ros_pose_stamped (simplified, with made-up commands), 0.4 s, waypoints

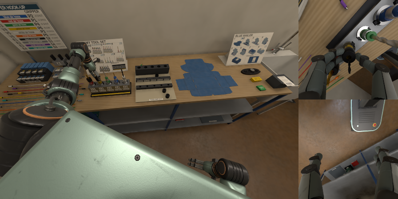R 226 -258 47, 1 0 -100, 1 100 0, 126, tips 0 -75 146, 12 74 147, -12 74 147. L 480 653 169, 0 0 -100, -30 -95 0, 26, tips 0 25 145, 12 -17 146, -12 -19 146. Base. Head 24 57. Camera 116 30 737, 50 23 -84, 41 -91 0
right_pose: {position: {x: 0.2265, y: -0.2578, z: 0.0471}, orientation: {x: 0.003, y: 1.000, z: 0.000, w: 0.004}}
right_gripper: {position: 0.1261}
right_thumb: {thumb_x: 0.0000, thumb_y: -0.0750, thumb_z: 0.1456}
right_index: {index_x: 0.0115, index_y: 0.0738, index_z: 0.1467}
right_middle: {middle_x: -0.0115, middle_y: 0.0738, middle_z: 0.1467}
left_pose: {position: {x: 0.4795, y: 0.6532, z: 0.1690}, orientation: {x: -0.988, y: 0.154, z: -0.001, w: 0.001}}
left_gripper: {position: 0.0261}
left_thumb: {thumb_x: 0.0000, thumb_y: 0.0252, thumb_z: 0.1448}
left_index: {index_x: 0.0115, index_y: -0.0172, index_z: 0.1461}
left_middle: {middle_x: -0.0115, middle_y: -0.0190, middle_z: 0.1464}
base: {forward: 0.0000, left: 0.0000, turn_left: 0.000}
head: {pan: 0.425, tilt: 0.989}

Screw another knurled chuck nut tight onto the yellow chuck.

right_pose: {position: {x: 0.2267, y: -0.2572, z: 0.0472}, orientation: {x: 0.001, y: 1.000, z: -0.002, w: 0.000}}
right_thumb: {thumb_x: 0.0000, thumb_y: -0.0749, thumb_z: 0.1456}
right_index: {index_x: 0.0115, index_y: 0.0736, index_z: 0.1468}
right_middle: {middle_x: -0.0115, middle_y: 0.0736, middle_z: 0.1468}
left_pose: {position: {x: 0.4810, y: 0.6512, z: 0.1686}, orientation: {x: -0.832, y: 0.554, z: -0.003, w: 0.000}}
left_gripper: {position: 0.0122}
left_thumb: {thumb_x: 0.0000, thumb_y: 0.0007, thumb_z: 0.1350}
left_index: {index_x: 0.0115, index_y: -0.0003, index_z: 0.1396}
left_middle: {middle_x: -0.0115, middle_y: 0.0010, middle_z: 0.1383}
base: {forward: 0.0002, left: -0.0004, turn_left: 0.000}
head: {pan: 0.423, tilt: 0.989}
